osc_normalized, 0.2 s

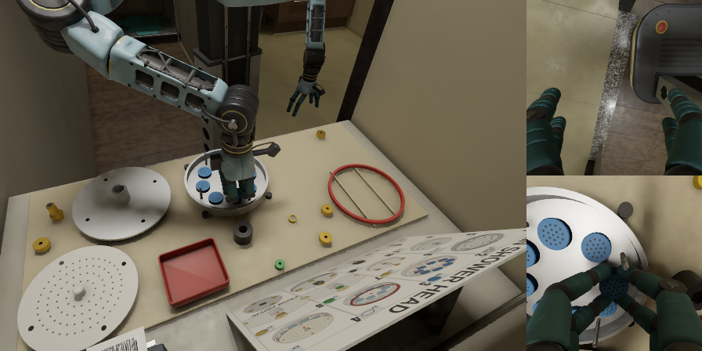R 386 -289 840, 0 0 -100, 96 -28 0, 5, tips 20 -10 130, 19 11 130, -19 10 129, -19 -11 129. L 0 310 640, 0 0 -100, 0 -100 0, 112, tips 19 66 131, 19 -66 131, -19 -66 131, -19 66 131. Base. Camera 743 -527 1358, -52 45 -73, 59 80 8

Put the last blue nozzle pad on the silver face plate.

[0.000, 0.000, 0.000, 0.000, 0.000, 0.000, 1.00, 0.000, 0.000, 0.000, 0.000, 0.000, 0.000, 0.000, 0.000, 0.000, 0.000, 0.000, 0.000, 0.000, 0.000, 0.000, 0.000, 0.000, 0.000, -1.00, 0.000, 0.000, 0.000, 0.000, 0.000, 0.000, 0.000, 0.000, 0.000, 0.000, 0.000, 0.000, 0.000, 0.000, 0.000]
